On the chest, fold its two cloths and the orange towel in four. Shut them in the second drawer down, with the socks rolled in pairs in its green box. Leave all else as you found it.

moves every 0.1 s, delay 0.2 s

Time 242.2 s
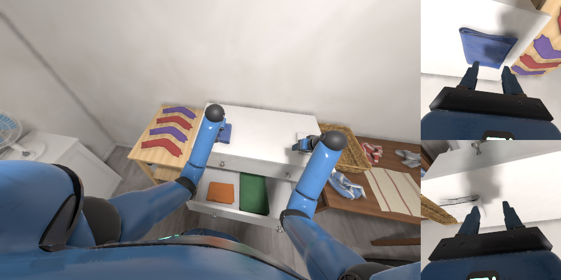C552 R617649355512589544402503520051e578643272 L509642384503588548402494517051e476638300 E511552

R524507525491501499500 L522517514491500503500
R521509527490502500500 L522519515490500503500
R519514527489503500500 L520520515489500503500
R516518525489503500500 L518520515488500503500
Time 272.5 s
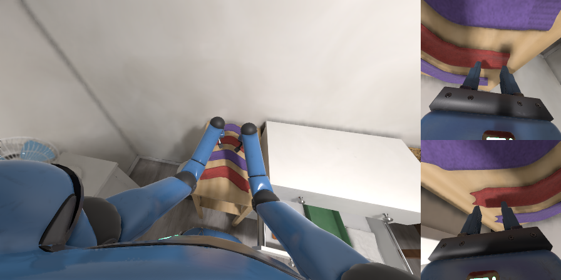C552 R557681380519594528417500556045e552638285 L507681394496594534400500490044e475637303 E511552

L500500499500500500500
hold
R501501500
R501503500 L500503501
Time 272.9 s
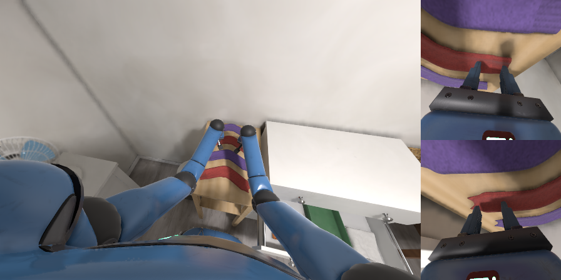C552 R558684381519594529417500555045e552639285 L507684394497594534400500490044e474637303 E511552

R501504500 L499506501
R500502500 L499505501
L500503501
R500500501 L500502501
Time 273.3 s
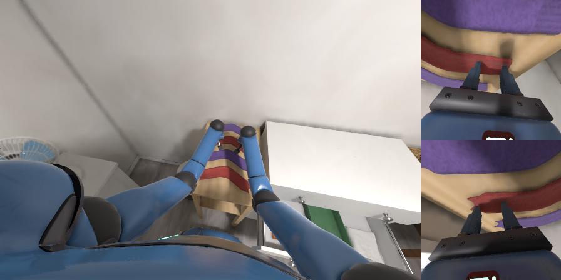C552 R558685381519594529417500555045e553639284 L507686395497594534400500490044e474637303 E511552

L500502501
R500501500 L500502501
R500501500 L500502501
R500501500 L500502501
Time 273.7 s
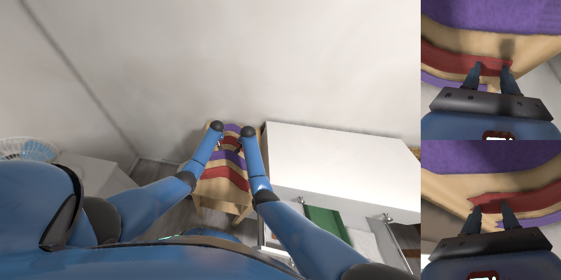C552 R558685381519594529417500555045e553639285 L507687395497594534400500490044e474637303 E511552

R501501500500500500494 L500502501500500500494
R501502501 L500503501
R501503501 L500503500500500500494
R500502501
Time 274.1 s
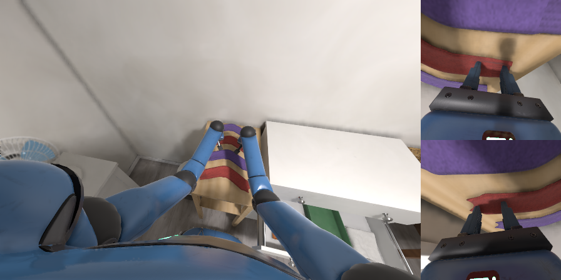C552 R558686381519594529417500555045e553638285 L507687396497594534400500490043e475636304 E511552

R500502501 L500503500
R500502501
R501503501500500500493 L500504500500500500495
R500503502
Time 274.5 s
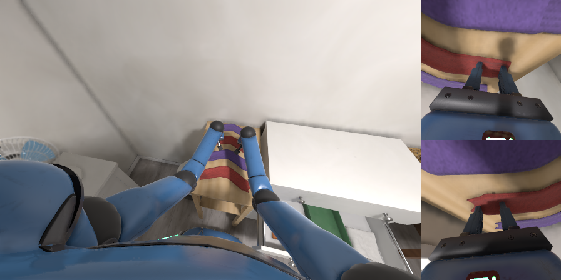C552 R558687381519594529417500555039e553638285 L507687396497594534400500490038e475636304 E511552

R499503503500500500496 L502503500499500500490
R498503503 L503504500
R498503502499500500495 L503504501500500500490
R498503502 L502504500500500500495
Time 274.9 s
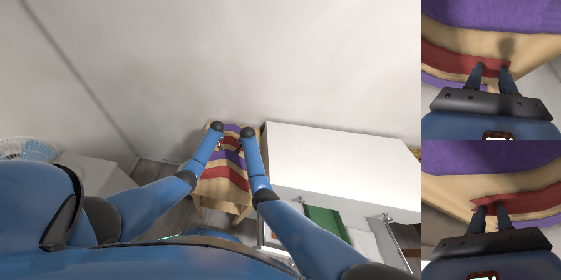C552 R558688382519594529417500555028e553638286 L508687396496594534400500490037e475636305 E511552

R498504502500500500495 L503504500500500500490
R498504502 L503504500
R498504501500500500495 L502504500499500500496
R497504502 L503504500
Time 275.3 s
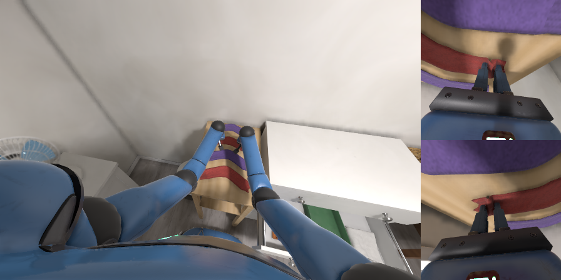C552 R557688383519594529417500555018e552637287 L509687396496594535400500490017e476636305 E511552

R497504502499500500494 L503505501499500500494
R497504501499500500494 L503504501500500500494
R498504501 L502504500
L502505500499500500495
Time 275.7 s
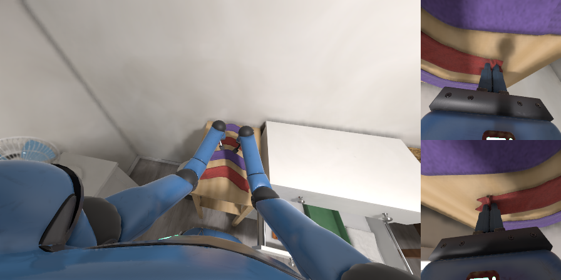C552 R556688384519594529417500556005e552637288 L510687397496594534400500490005e476635306 E511552

R499505501
hold
hold
hold
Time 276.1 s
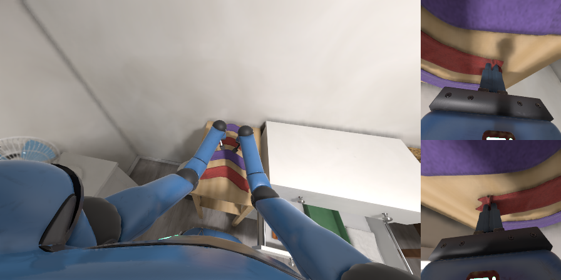C552 R556688384519594529417500556005e552636288 L510687397496594534400500490003e477635306 E511552

R499497500 L501497500
R499489499 L500488499
R500478498500499501495 L500478498
R499471494 L499472494500501499500
R498470489 L498470489
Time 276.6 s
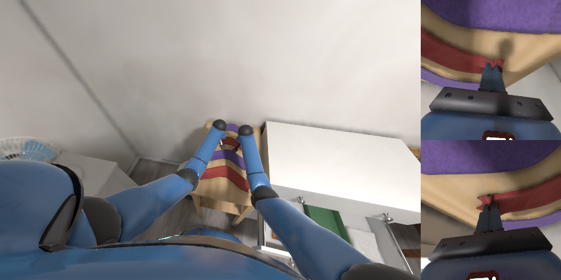C552 R556685383519594528417500556004e551637287 L510685396496594534400500490003e476635305 E511552

R497472485 L496472485500500500500
R496475480 L496475480
R495478475 L495478475
R495485473 L494485473
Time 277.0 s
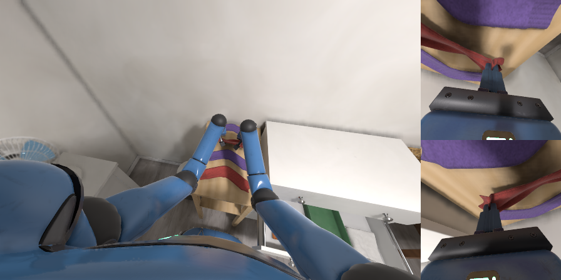C552 R555673379518594529416499555003e552638286 L509673392498594534400501491003e476637303 E511552

R495492472 L494492472
R494497471 L494497471
R494500471 L494500471
R494501471 L494501471
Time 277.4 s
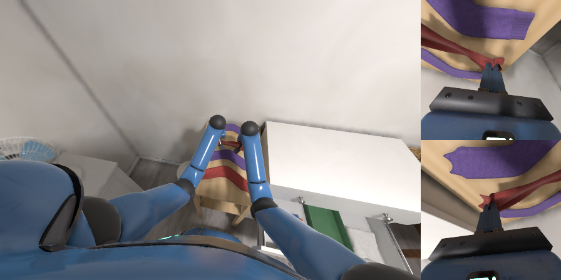C552 R553666366518594529416499555003e551644276 L507665379498594534400501491003e472643293 E511552

R494500470 L493500470
R494500468 L493500468
R494500468 L493500468
R494500473 L494500474
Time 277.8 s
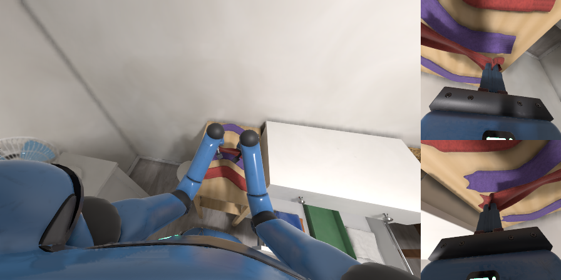C552 R550665354518594529416499555003e551648268 L504665367497594534400501491003e470647286 E511552

R496500481 L496500481
R498501490 L499501490
hold
L500500501
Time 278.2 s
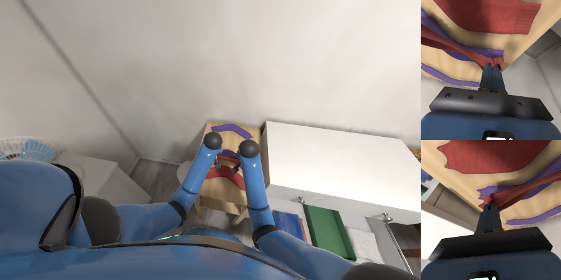C552 R548665342518594529416499555003e551651258 L502665355497594534400501491003e466651277 E511552

hold
hold
hold
R500503497 L499503497
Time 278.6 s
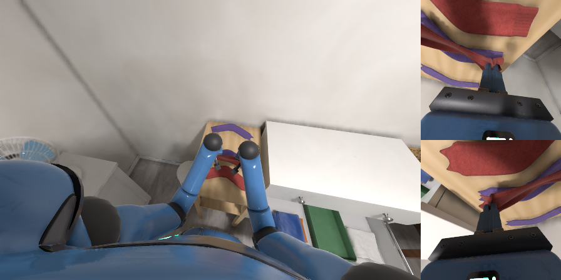C552 R548666342518594529416500555003e551651258 L502666354497594534400500491003e466651277 E511552

R499507495 L499508495
R498511492 L499512492
R498514490500500499500 L498515490
R498516489 L497516489
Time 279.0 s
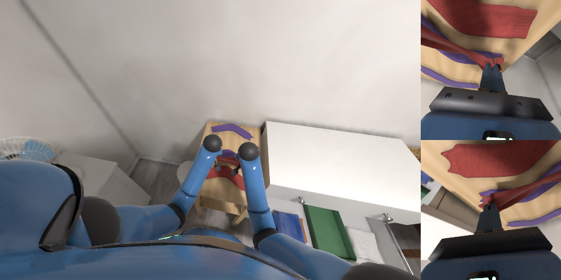C552 R547667341518594529416500555003e551652256 L501667354497594534400500491003e465651275 E511552

R497516489500501500500 L497516488
R497516488 L498516488
R498516487 L498516488
R498514486 L497514486
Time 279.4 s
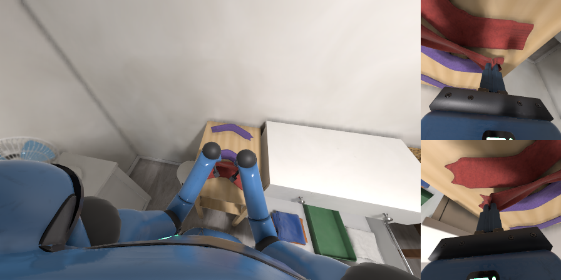C552 R546675336519594528417500555003e553654248 L500675348497594534400500491003e460653268 E511552

R497513485 L497513485
R497512485 L497512485
R497511485 L497511485
R497509488 L497509487
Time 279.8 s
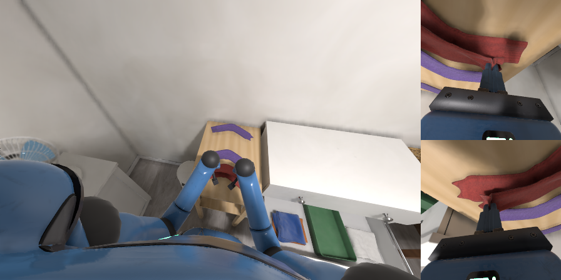C552 R545681330519594528417500556003e554654242 L499681343497594534400500491003e457654263 E511552

R498507491 L498506491
R499503495 L499503496
hold
hold
